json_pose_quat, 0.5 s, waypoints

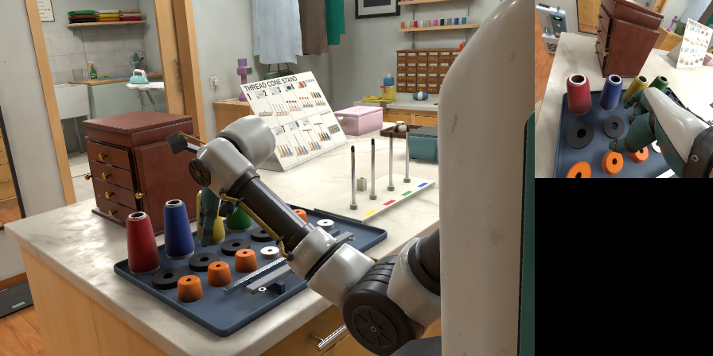R 608 -305 83, 26 20 -94, 70 -71 5, 46, tips 15 5 125, 15 88 125, 6 44 74, -10 41 65, -22 39 59. Base. Camera 33 276 416, 56 -77 -29, -82 -57 -7
{"arm": {"position": [0.608, -0.305, 0.083], "rotation": [0.042, -0.911, -0.377, -0.162], "gripper": 0.046, "thumb": [0.015, 0.005, 0.125], "index": [0.015, 0.088, 0.125], "middle": [0.006, 0.044, 0.074], "ring": [-0.010, 0.041, 0.065], "little": [-0.022, 0.039, 0.059]}, "base": [0.000, 0.000, 0.000]}

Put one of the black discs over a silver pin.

{"arm": {"position": [0.633, -0.232, 0.059], "rotation": [0.072, -0.924, -0.297, -0.232], "gripper": 0.048, "thumb": [0.015, 0.005, 0.124], "index": [0.015, 0.089, 0.125], "middle": [0.006, 0.044, 0.075], "ring": [-0.010, 0.041, 0.066], "little": [-0.021, 0.039, 0.059]}}
